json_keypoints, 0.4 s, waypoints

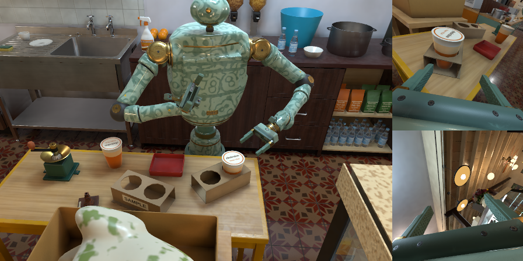R 419 -136 434, 68 11 72, 67 -48 -56, 108. L 381 124 106, 35 -87 -36, -93 -37 1, 98. Base. Camera 1397 -312 936, -81 15 -57, 18 98 0
{"right": {"points": [337.2, -149.0, 347.4, 376.4, -105.2, 470.2, 462.3, -167.4, 397.7]}, "left": {"points": [339.6, 227.6, 149.6, 326.1, 101.7, 106.5, 436.0, 145.9, 105.6]}, "base": [0.0, 0.0, 0.000]}

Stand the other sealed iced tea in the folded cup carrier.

{"right": {"points": [274.1, -201.0, 298.3, 249.2, -145.4, 420.0, 370.3, -177.2, 391.6]}, "left": {"points": [340.4, 227.9, 149.8, 326.1, 102.1, 106.5, 436.2, 145.6, 105.6]}, "base": [-0.1, 0.5, 0.000]}
